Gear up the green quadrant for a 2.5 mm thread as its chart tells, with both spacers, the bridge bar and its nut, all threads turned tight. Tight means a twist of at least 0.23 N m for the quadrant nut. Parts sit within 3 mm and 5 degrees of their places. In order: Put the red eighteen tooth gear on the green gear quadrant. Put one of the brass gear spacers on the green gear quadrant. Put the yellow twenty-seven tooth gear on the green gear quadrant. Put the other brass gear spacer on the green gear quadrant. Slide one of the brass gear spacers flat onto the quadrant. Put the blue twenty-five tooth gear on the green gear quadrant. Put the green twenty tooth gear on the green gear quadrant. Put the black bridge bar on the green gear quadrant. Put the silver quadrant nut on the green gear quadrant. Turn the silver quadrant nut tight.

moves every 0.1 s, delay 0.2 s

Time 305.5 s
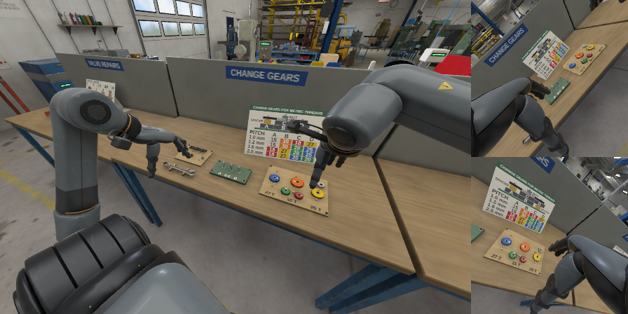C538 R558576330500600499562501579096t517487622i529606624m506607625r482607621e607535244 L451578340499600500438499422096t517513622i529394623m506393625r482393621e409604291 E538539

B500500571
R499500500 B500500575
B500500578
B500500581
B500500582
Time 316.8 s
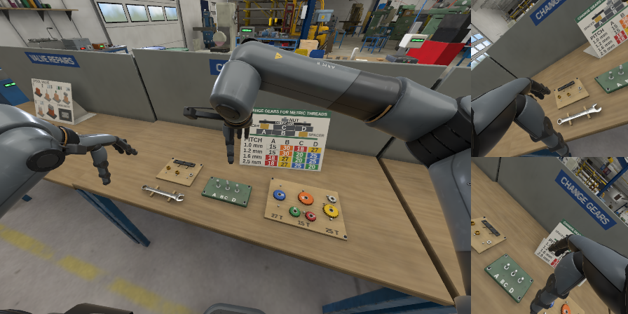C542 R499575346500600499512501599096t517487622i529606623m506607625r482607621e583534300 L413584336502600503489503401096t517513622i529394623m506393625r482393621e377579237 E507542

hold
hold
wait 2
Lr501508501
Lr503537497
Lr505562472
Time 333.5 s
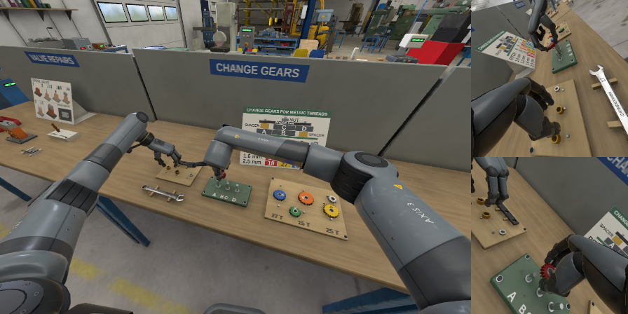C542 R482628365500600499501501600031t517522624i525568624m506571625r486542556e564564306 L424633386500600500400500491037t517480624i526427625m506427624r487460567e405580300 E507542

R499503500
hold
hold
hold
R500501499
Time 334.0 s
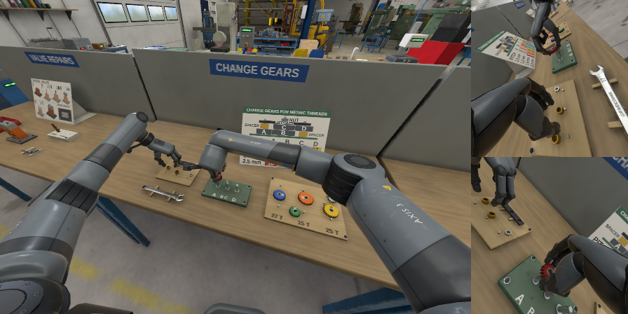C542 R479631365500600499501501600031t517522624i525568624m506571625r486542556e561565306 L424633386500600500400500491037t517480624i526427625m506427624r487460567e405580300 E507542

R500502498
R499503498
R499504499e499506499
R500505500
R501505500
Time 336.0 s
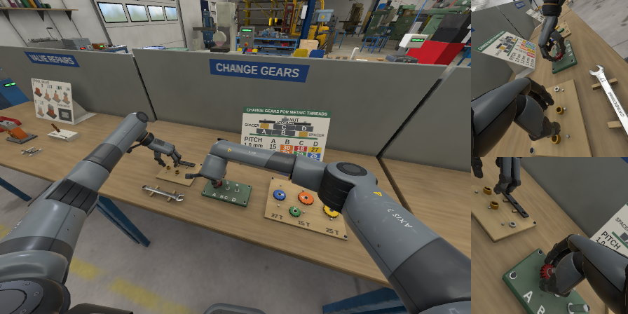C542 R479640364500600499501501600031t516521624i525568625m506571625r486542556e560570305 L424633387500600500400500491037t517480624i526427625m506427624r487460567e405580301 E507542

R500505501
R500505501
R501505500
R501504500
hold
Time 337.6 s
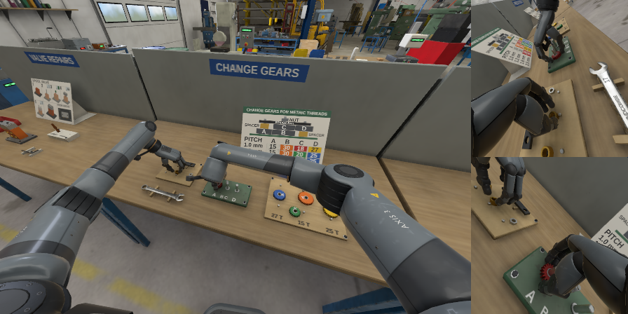C542 R479643364500600500501500600042t516516624i526574625m506576625r487542557e559571304 L430642385500600500400500491019t517469623i525435624m506434624r487460565e406585299 E507542

Rr500500504 L500502500
hold
hold
Rr500500501
Lt500498500i500502500m500502500
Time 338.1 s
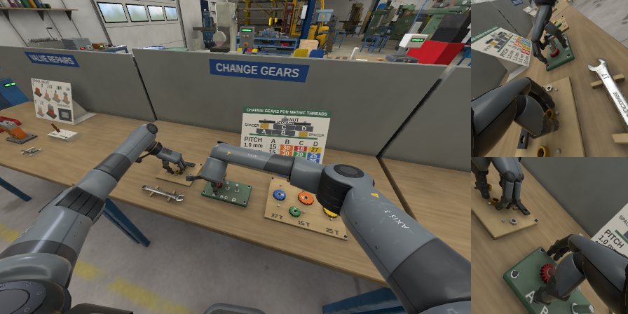C542 R479643364500600500501500600076t517500624i528593625m506593625r487540566e559571304 L430645385500600500400500491023t517473623i525434625m506433624r487460567e407585299 E507542

Lt500496500i500504500m500504500
L501500500i500505500m500504500
Lt500497500i500505500m500504500
Lt500497500i500505500m500505500
Lt500502500i500505500m500502500
Li499505500m500499500
Li499506500
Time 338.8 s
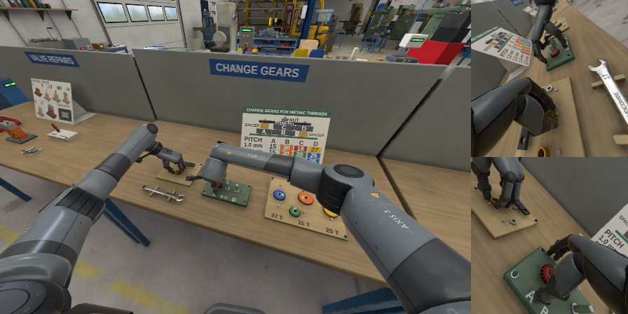C542 R479643364500600500501500600076t517500624i528593625m506593625r487540567e559571304 L430644385500600500400500491014t517470623i525440625m506439625r487460567e407585299 E507542

Lt500495499i500502499m500503499
Lt500489498i500503498m500506498r500500497
Lt501486496i500504497m500508497
Lt501488497r500500497
Lm500508497r500500497
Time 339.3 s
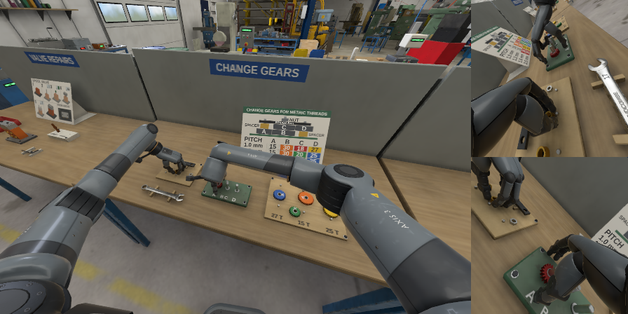C542 R479643364500600500501500600076t517500624i528593625m506593625r487540567e559571304 L430645385500600500400500491010t517469623i524445624m506439624r487460565e407585299 E507542

Li500502500r500500497
R501498499 Lt500490497i500501500r500500497
R501493499 L500497500r500500497
R500486499 L500492500
R500477499 L501483500i500502499r500499498
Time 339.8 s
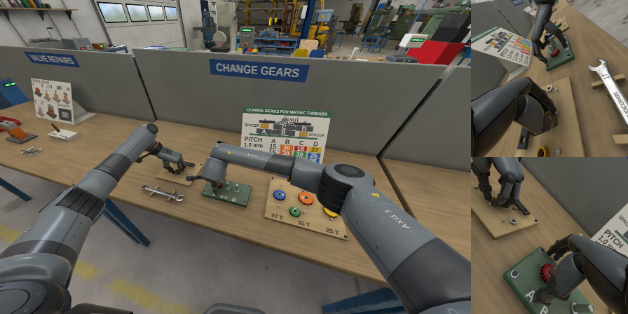C542 R479643364500600500501500600076t517500624i528593625m506593625r487540567e559571304 L430644385500600500400500491008t518467623i524446623m506439625r487460560e407585299 E507542

R502470499 L502475499500499501500
R510466496 L506467497500494501500
R521466493500502500500e526487499 L513463495500487500500r500499499
R535480488500507500500 L527472489500483500500
R547496484500513500500 L541485484500483500500
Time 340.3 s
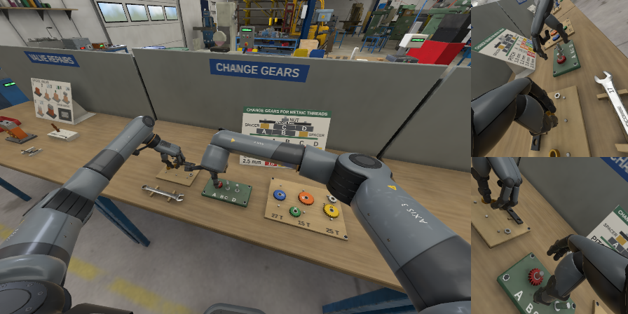C542 R482628363500600500501500600076t517500624i528593625m506593625r487540567e564565305 L432632384499600500401499484008t518467623i524446623m506439625r487459558e403583296 E507542

R552504483500516500500 L549495481500483500500
R553506484499517500500 L551500480500482500500e491509483
R553506484499518500500 L550502480500482500500
R552506483499517500500 L549501480501482499500
R552506483499517499500 L549501480501482499500
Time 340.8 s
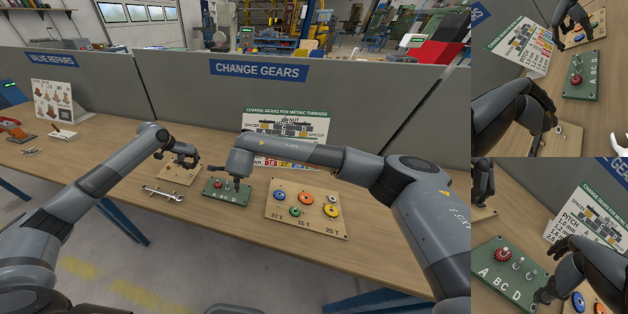C542 R508626355499600500527500596076t517500624i528593625m506593625r487540567e583562301 L455626374499600500412499453008t518467623i524446623m506439625r487458557e395587286 E507542

R553506483499517499500e531500480 L550501480500482500500
R552506483500517500500e531502477 L550501481500482500500
R552506483500517500500 L550501481501482500500
R553506483499517499500 L547501481501482500500
R552505483499517499500 L542501482501484500500t499490497i500501500m500509496r500499499
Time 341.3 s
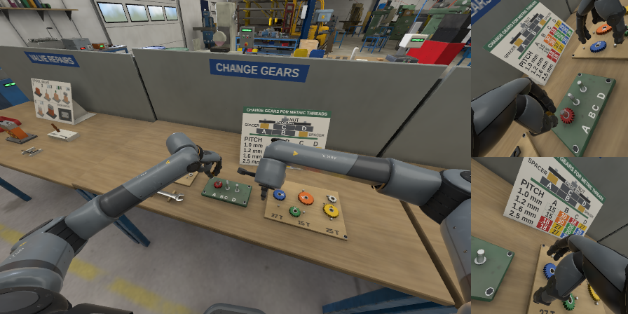C542 R536629345499600501556500583076t517500624i528593625m506593625r487540567e601562290 L482626363499600500433499426008t518467623i524446623m506439625r487458557e400595285 E507542

R551505483500517500500 L535504486500488500500
R551505484500517500500 L527507489500492500500
R552505484499517499500 L517510493
R551505484499516499500 L508510496
R548505484500515500500 L502507498500500500500
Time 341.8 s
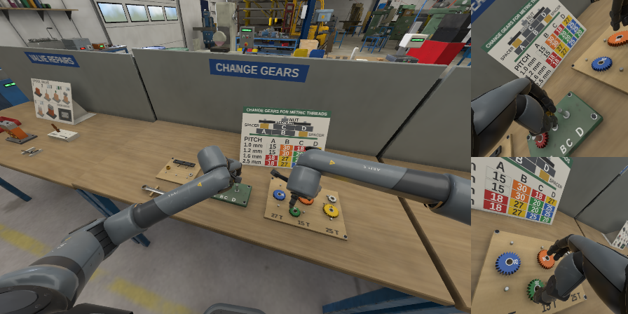C542 R564632336499600501579500561076t517500624i528593625m506593625r487540567e615558275 L501628355500600500451500413008t517467623i524446624m506439625r486457556e413604289 E507542

R544504486500514500500 L500504499
R537503488500512500500
R530502490499509500500
R521502493
R513501496500501499500
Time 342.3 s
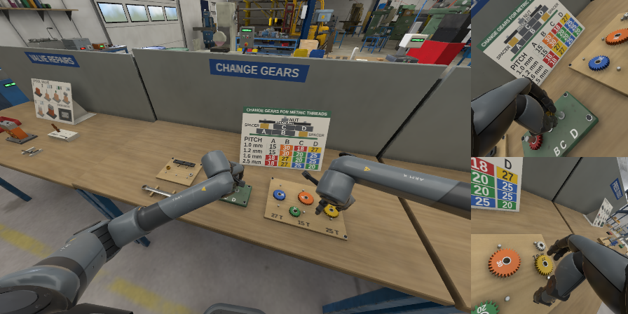C542 R588634329499600501592500539076t517500624i528593625m506593625r487540567e623553261 L503631354500600500452500413008t517467623i524446624m506439625r486457556e415605288 E507542

R507501498
R503500499
hold
hold
R500500500
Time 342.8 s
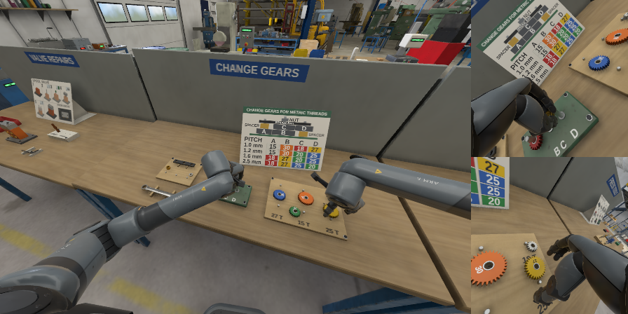C542 R594634327500600500593500537076t517500624i528593625m506593625r487540567e625551256 L502631354500600500451500413008t517467623i524446624m506439625r486457556e415605288 E507542

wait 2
L501500501
L503500502
L503499502
L503499502
L503499502
L503500502m500510495
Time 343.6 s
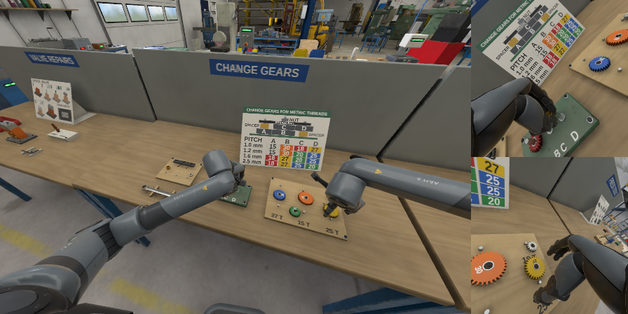C542 R594635327500600500593500537076t517500624i528593625m506593625r487540567e625551256 L503630355500600500451500413008t517467623i524446624m506439625r486457556e416605289 E507542

L503500502
L503500501
L502501501
L500504500
L499505500
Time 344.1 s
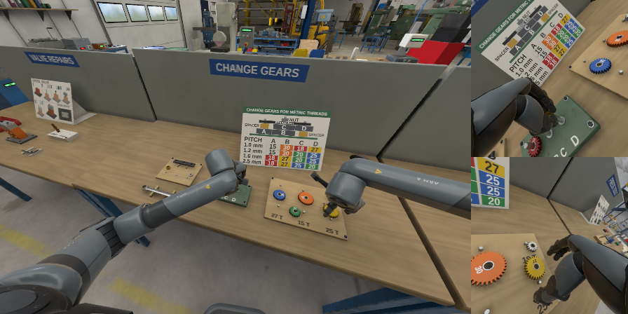C542 R594635327500600500593500537076t517500624i528593625m506593625r487540567e625551256 L505631356500600500451500413008t517467623i524446624m506439624r486457556e417605290 E507542

L499505500
L499506500
L500507500i500499500
L500508500
L499508500
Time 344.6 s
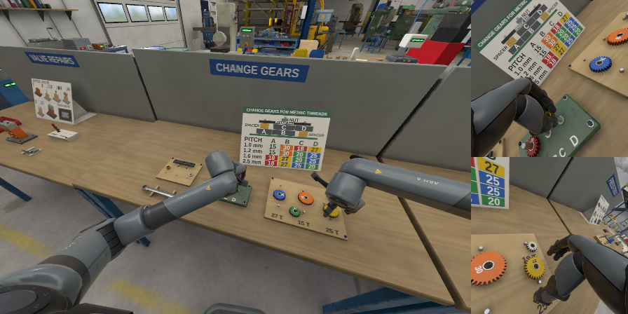C542 R594634327500600500593500537076t517500624i528593625m506593625r487540567e625551257 L505633357500600500451500413008t517467623i524447623m506439624r486457556e417606290 E507542

L499509500
L499511500
L498511500
L499509501
L499506501t501490497i500503499m500503500
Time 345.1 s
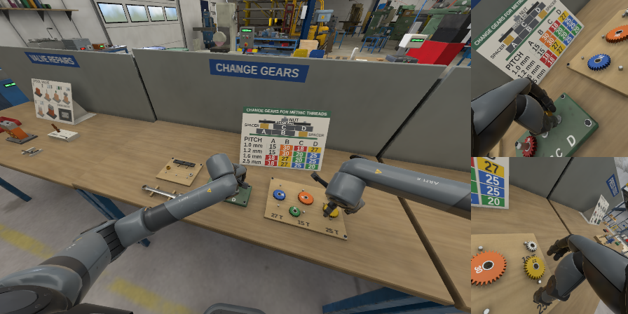C542 R594635327500600500593500537076t517500624i528593625m506593625r487540567e625551257 L505635356500600500451500413008t517467623i524445623m506441623r486457556e417606289 E507542

L500506500
L500506500
L500506501t500493498i500503499m500504499
L500507501
L500508501
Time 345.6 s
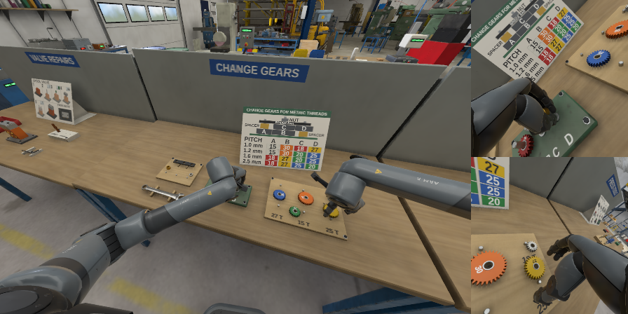C542 R594634327500600500593500537076t517500624i528593625m506593625r487540567e625551257 L505638356500600500452500413002t518463622i524447623m506443623r486457556e417607288 E507542

L500509500
L499508500
hold
hold
hold
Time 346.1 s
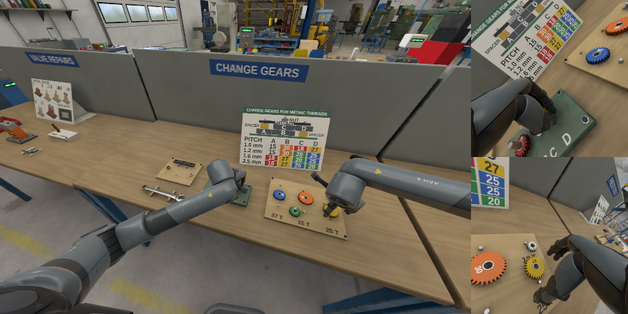C542 R594634327500600500593500537076t517500624i528593625m506593625r487540567e625551257 L505640356500600500451500413001t518464622i524448622m506443623r486457556e417608287 E507542

R501504505t500504500i500497500m500495500 Lt500496499i500500501m500502499
R503508509 L500502501t500499500i500500501m500501500
R504510511499501500500t500504500i500497500m500495500 Lt500501500i500499500m500499500
R503511512t500504500i500496500 Lt500502500i500498499m500498500
R503512511 L499501500t500502500i500497500m500497500
R502513508i500500499m500498500 L499499500t500502500i500496500m500497500
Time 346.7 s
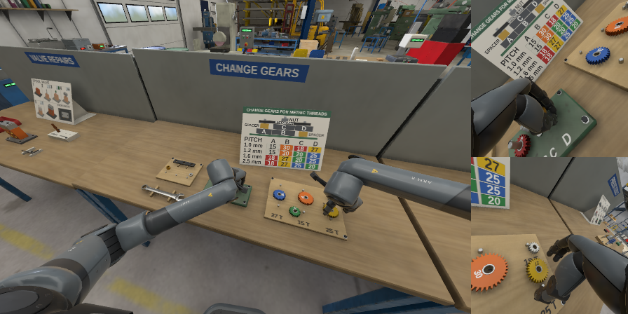C542 R595637330500600500593500536069t517504624i528590625m506588625r487540567e624553259 L505641356500600500452500413003t518465622i524448623m506443623r486457556e417608287 E507542

R501512504t500507500i500498500m500496499r500500498 Lt499510501i501486501m500490501r500501504
R501511501t500501500i500499500m500499500r500499500 Lt499513501i502480501m500487501r500503506
R500509500m500501500r500500501 Lt499510501i501484501r500503507
R500506500r500500501 Li501493501r500501505
Lt500502500r500500504
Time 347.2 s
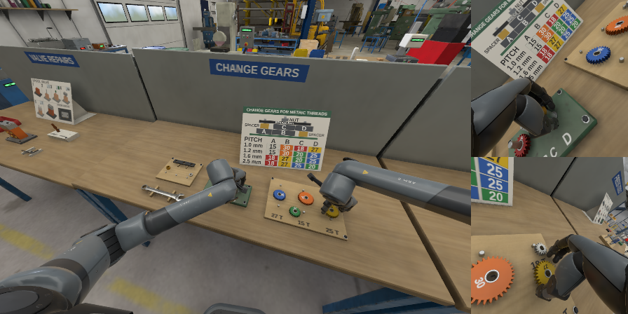C542 R596644333500600499593500536060t517509624i527587625m506584624r487540566e623557262 L505641356500600500452500413024t517474623i525434624m506433624r487458560e417608287 E507542

Rt500499500
Lr500500502
Rm500502500
Rt500502500i500498500m500498500
R500501499t500504500i500495500m500495500
R500500499
Rt500505500i500495500m500495500
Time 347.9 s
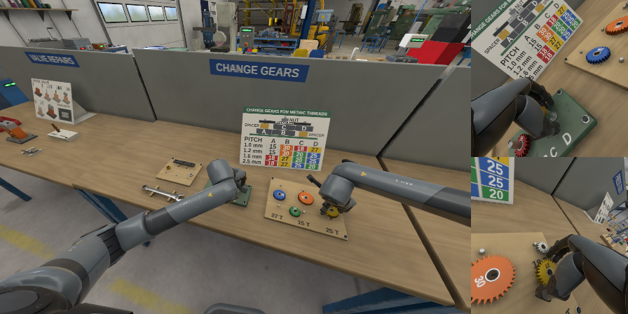C542 R596645333500600500593500536061t517508624i527585625m506585624r487540567e623558262 L505641356500600500452500413036t517479623i526427625m506427624r487460567e417608287 E507542

Ri500495500m500495500
Rt500499500i500495500m500500501
Rt500499500i500495500m500501500
Rt500503500i500499500m500499500
Rt500510499i500498499m500496499r500500498
Rt501515499i500496499m500494499r500500497
Rt501515499i500495500m500493499r500500497
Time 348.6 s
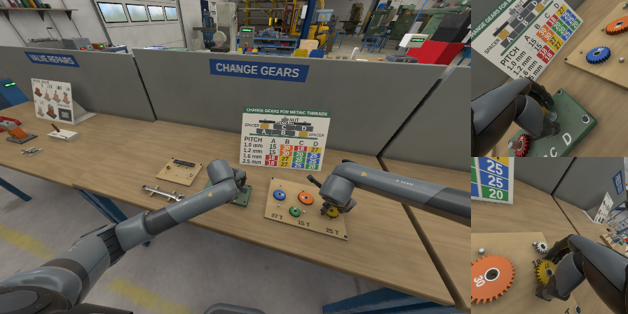C542 R596645333500600500593500536054t517509624i526578625m506580625r487540567e623558262 L505641356500600500451500413036t517479623i526427625m506427624r487460567e417608287 E507542

Ri499493500m500492499r500500497
Rr500500497
Rr500500497 L500499500
R500497500t501514499r500500497 L501493499
R500493500 L501486499
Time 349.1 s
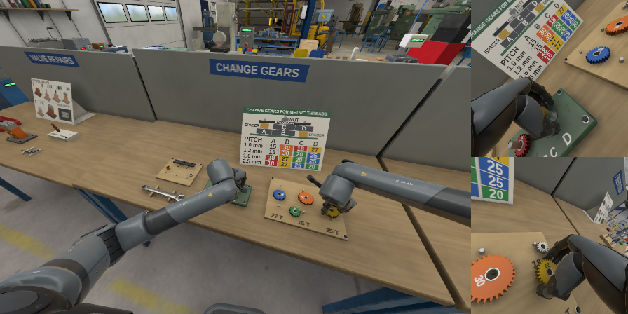C542 R596645333500600500593500536051t517512624i526578625m506579625r487540562e623558262 L505641356500600500451500413036t517479623i526427625m506427624r487460567e417608287 E507542

R500484500r500501497 L501478500
R499476499500499501500 L499471500
R496466500500497500500 L493466503
R490461502500493500500m500492498r500501499 L484466507500502500500
R475469506500490500500 L470480512500506500500
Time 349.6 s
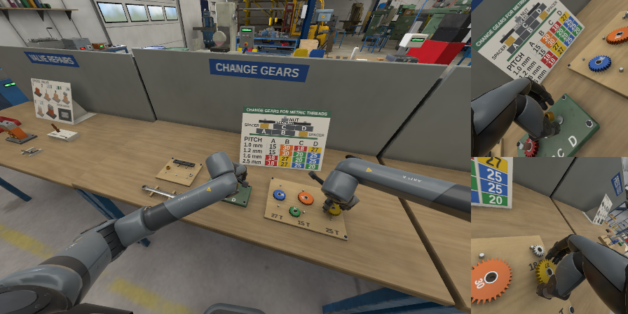C542 R596639333500600500593501537050t517512624i526578625m506579625r487541558e624555260 L505632356500600500451500413036t517479623i526427625m506427624r487460567e417606289 E507542

R461481510500488500500 L458495517500509500500
R452491513500486500500 L452503520499510500500
R450496514500486500500 L452505520499510500500
R450499513500487500500 L454505519500510499500
R451500512500487500500 L454503519500511499500
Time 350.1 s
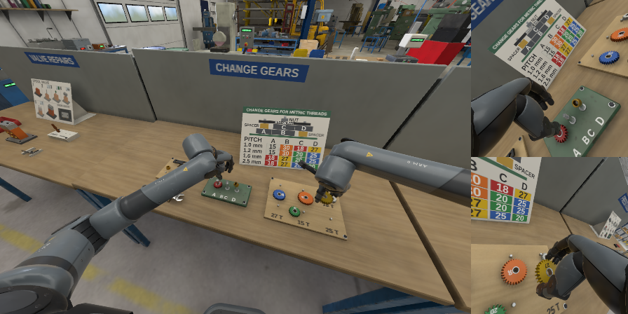C542 R580625337500600500584500554050t517512624i526578625m506579625r487542557e622552265 L488623364499600500441500419036t517479623i526427625m506427624r487460567e407599288 E507542

R451499512501486500500 L453504519500511500500
R451499513501486500500 L453504520500510500500
R450499513500486500500 L453504520500510500500
R451500513500487500500 L454504519500510500500
R451499513500487501500 L454504519500510500500
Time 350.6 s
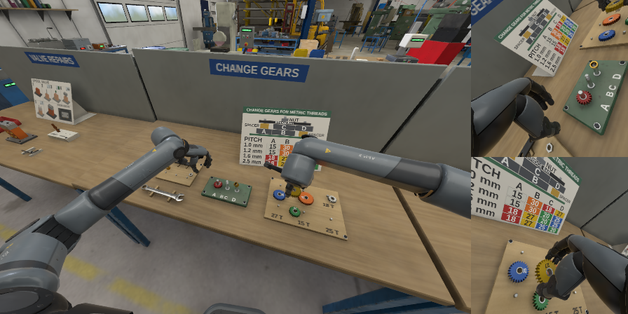C542 R553625344500600500567500574050t517512624i526578625m506579625r487542557e611558281 L462626375500600500426500432036t517479623i526427625m506427624r487460567e396591285 E507542

R451499512500486501500 L454504519499510500500
R451499512501486500500 L454503519500511500500
R451499513501487500500 L455504518500511500500
R451499513500487501500 L457504517500510500500
R452499512500486501500 L460503516500509500500
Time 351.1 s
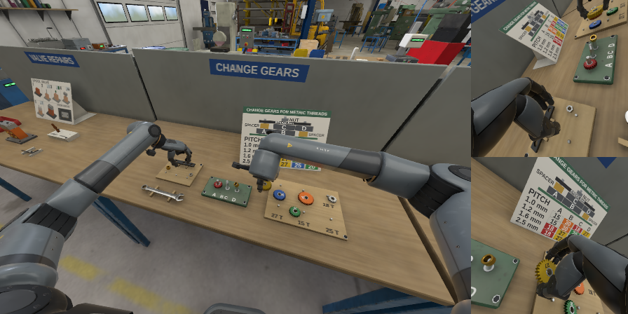C542 R526625352500600500546500589050t517512624i526578625m506579625r487542557e596561294 L437629386500600500414500448036t517479623i526427625m506427624r487460567e396585289 E507542

R455499511501487500500 L466503514500507501500
R459499510501489500500 L474502510500505501500
R465501509500492501500 L481501507
R472502507500495501500 L488501504
R482504504 L493501502
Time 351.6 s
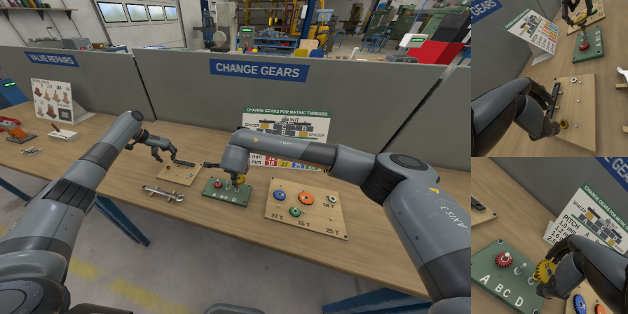C542 R500625358501600500523500597050t517512624i526578625m506579625r487542557e578562303 L417631394500600500408500462036t517479623i526427625m506427624r487460567e405578301 E507542

R490505502 L497500501
R496504501
hold
R500500500
hold
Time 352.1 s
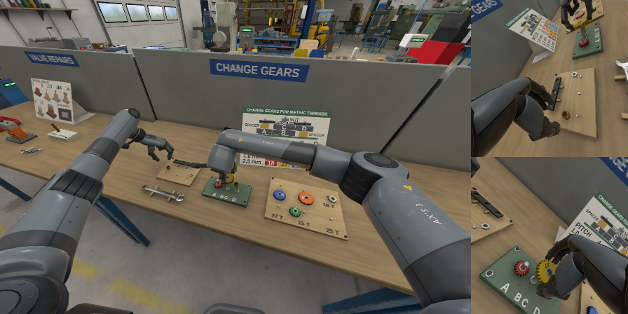C542 R491628361500600500519500598050t517512624i526578625m506579625r487542557e569563305 L414632396500600500407500462036t517479623i526427625m506427624r487460567e408576304 E507542

hold
hold
R501500500
R500502500501499500500
R499503500501498500500
R499504499500498500500
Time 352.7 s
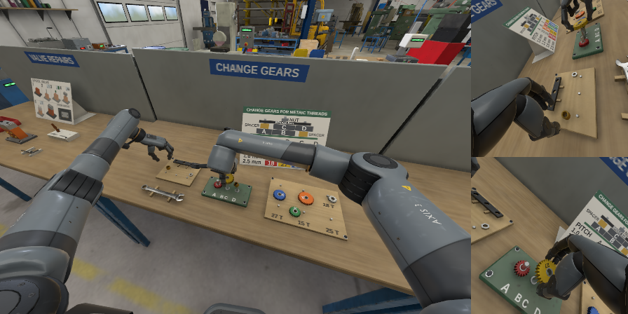C542 R491628361500600500519500598050t517512624i526578625m506579625r487542557e569564305 L414632396500600500407500462036t517479623i526427625m506427624r487460567e408576304 E507542

R500504499
R500504500
R500504500
R500505499
R501505499e500506499
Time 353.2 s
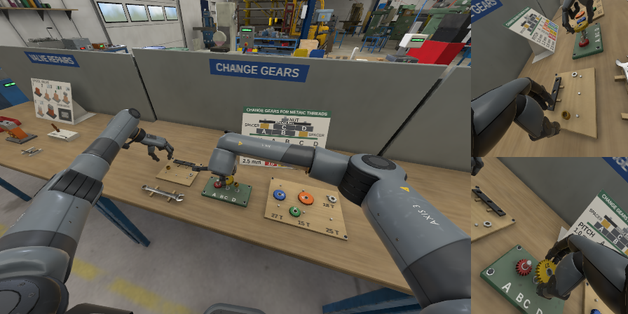C542 R490631361500600501517500599050t517512624i526578625m506579625r487542557e569565305 L414632396500600500407500462036t517479623i526427625m506427624r487460567e408576304 E507542

R500504500
R500503500
R500504500
R500505500
R500504500
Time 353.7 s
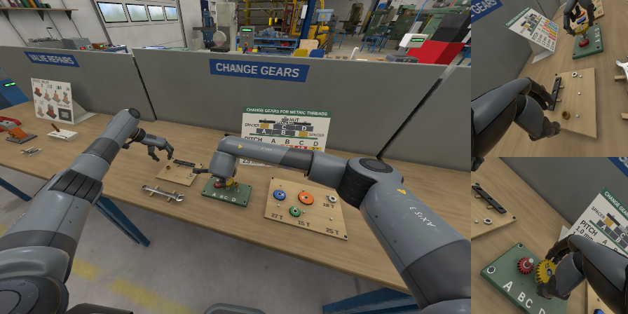C542 R490634361500600500517500599050t517512624i526578625m506579625r487542557e569567304 L414632396500600500407500462036t517479623i526427625m506427624r487460567e408576304 E507542

R501504499
R501506500
R500505500
R500504500
R500504500
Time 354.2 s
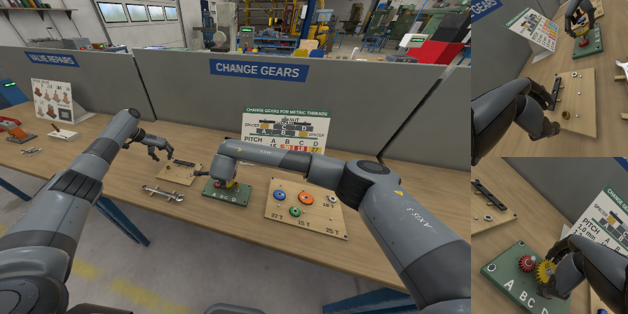C542 R490637361500600500517500599050t517511624i526577625m506579625r487542557e569568304 L414632396500600500407500462036t517479623i526427625m506427624r487460567e408576304 E507542

R500504500
R500504500
R500504500
R500504500
R500505500
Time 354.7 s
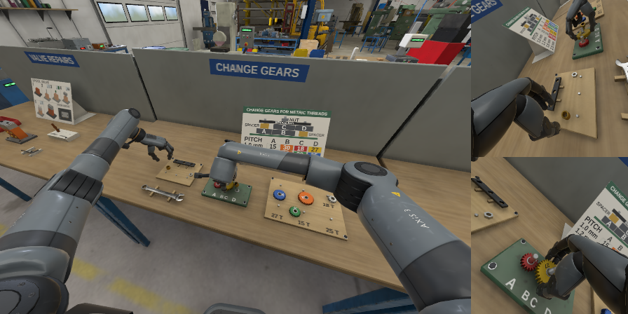C542 R490639361500600500517500599050t517511624i526577625m506579625r487542557e568569304 L414632396500600500407500462036t517479623i526427625m506427624r487460567e408576304 E507542

R500505500
R500504500
R500504500
R500505500
R500504500
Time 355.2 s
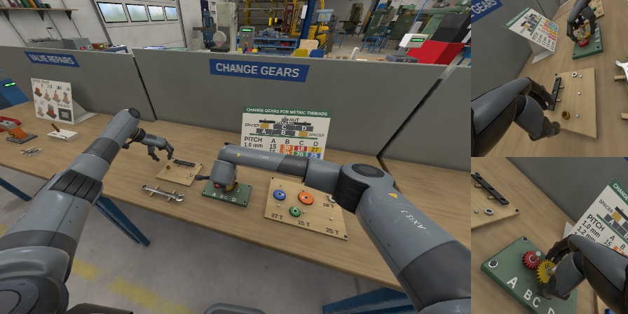C542 R490642361500600500517500599050t517511624i526577625m506579625r487542557e568570304 L414632396500600500407500462036t517479623i526427625m506427624r487460567e408576304 E507542

hold
hold
Rt500511499i500495499m500495499r500501500 L502506498t500498500i500503500m500502500
R500500500t500504500i500498500m500498500r500501500 L504511496500501500500t500496500i500505500m500504500
Rt500499500i500501500m500501500r500499500 L504514495m500504500
Rt500499500i500501500m500501500r500499500 L505515495t500496500i500504500m500504500
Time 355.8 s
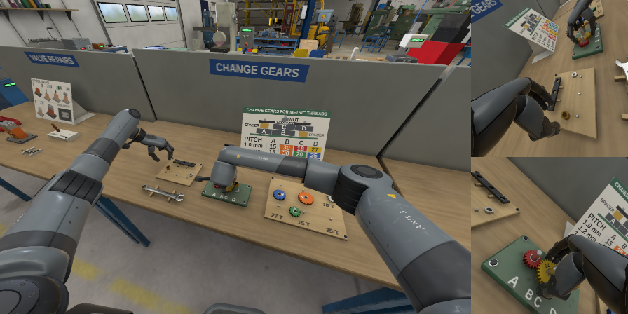C542 R490643361500600501517500599050t517511624i526577625m506579625r487542557e567571304 L414632396500600500407500462035t517479623i526428625m506428624r487460567e407577304 E507542

Rt500498500i500502500m500502500 L505516495500500499500t500501500i500501500m500500501
R500499500t500498500i500503500m500502500 L504516496t500497500i500502500m500502500r500500499
Rt500495500i501507500m500506500r500500501 L502514497t500499500i500501500r500500501
Rt500492500i501511500m500510500r500499505 L500512498t500498500i500502500r500500501
Rt500495500r500498506 L500509500t500493499i500504499m500504499r500500498
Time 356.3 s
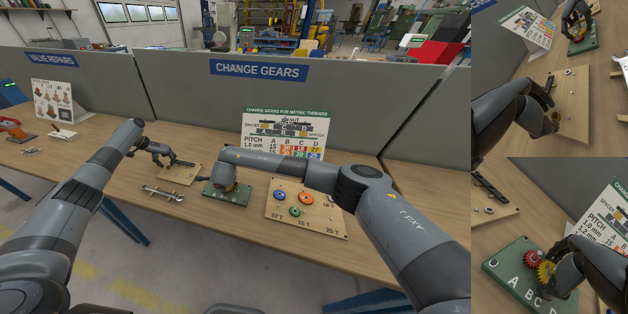C542 R490643361500600500517500599056t517508624i527580625m506581625r487542557e567571304 L416641393501600500407500463027t517475623i525433625m506432625r487460566e407581301 E507542

Rr500499506 L501505500t500499500i500499500m500500501r500500499
Rr500500505 Lm500499500
L500501500t500503501r500500501
Rr500500502 Lr500500501
Rr500500501
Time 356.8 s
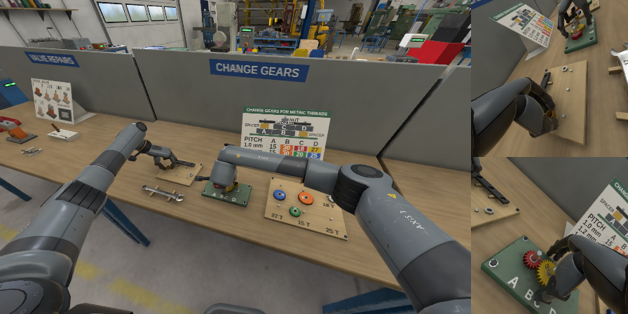C542 R490643361500600501517500599072t517502624i528591625m506591625r487540564e567571304 L417645393501600500407500463021t517471623i525434624m506435624r487460566e408582302 E507542

Lt499499500i500502500m500502500
R500500500 Lt499496500i500505500m500504500
L499501500500500501500m500504500
Lt500495500i500505500m500504500
Lt500495500i500505500m500504500
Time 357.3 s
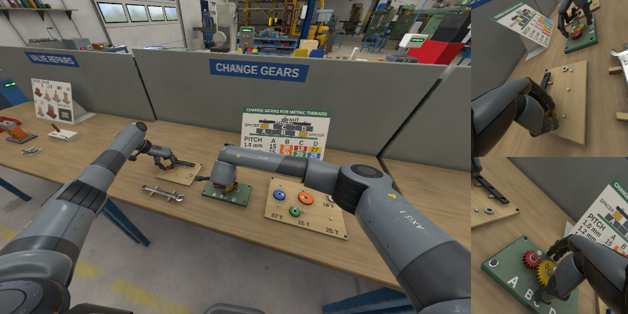C542 R490643361500600501517499599072t517502624i528591625m506591625r487540566e567571304 L417645393500600500407500463018t517471624i525436625m506436624r487460567e408582302 E507542

Lt500501500i500505500m500500501
Lt500501500m500499500
R500499500 Lt501494498i500502499m500503499
R500494500 L499498499t501487497i500503499m500505498r500500497
R500488500 L499493499t502484496i500505498m500507498
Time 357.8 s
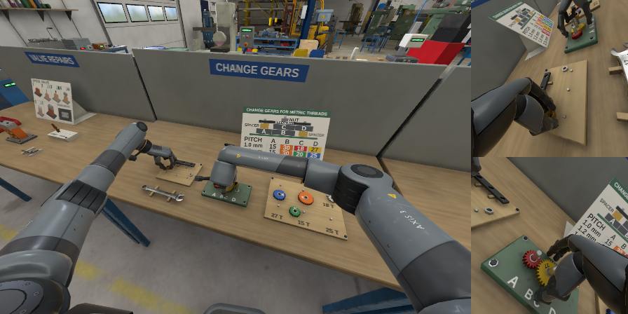C542 R490643361500600501517500599072t517502624i528591625m506591625r487540566e567571304 L417644393500600500407500463015t517470624i525441625m506437625r487460567e408582302 E507542

R500480500 L500484500t501486496m500507497r500500497
R501473499500499500500 L501476500i499507497r500500497
R507466498e512487500 L504467499500496500500m500508496r500500497e483492490
R514466497500498500500 L509462497500491500500m500508497r500500497
R529479494500496500500 L522469490500489500500
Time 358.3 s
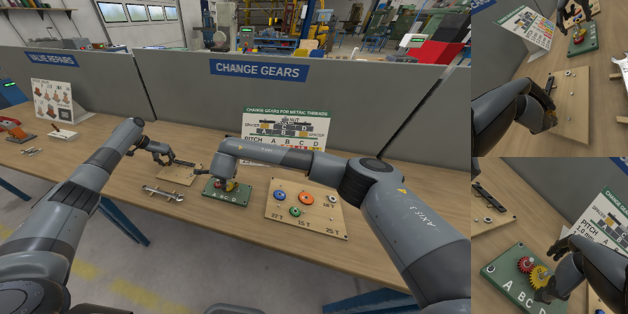C542 R491633361500600501516500599072t517502624i528591625m506591625r487540566e569566304 L417637393500600500407500462011t517467623i525441624m506438625r487460562e406581300 E507542

R542495491500496500500 L536479484500488500500i500505498r500499497
R548505490499496500500 L545490481500488500500
R548507490499496500500 L548497480500488500500
R548509490499496499500 L547501480500488500500r500499498
R547509490499496499500 L547501480500488499500
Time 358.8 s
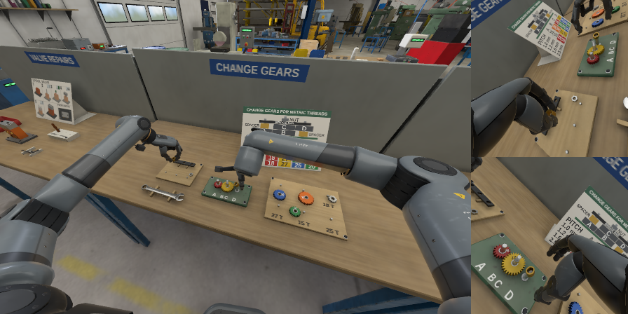C542 R510626357499600501509499600072t517502624i528591625m506591625r487540566e588561299 L433624385499600500418499443011t517467623i525441624m506438625r487459558e394582289 E507542

R547508490500496500500 L547501479500488499500
R548508490500496500500 L548501479500488500500
R545507491499496500500 L548500480500488500500
R541507492499497500500 L547501480500487500500
R534506493500497500500 L543501481501488499500
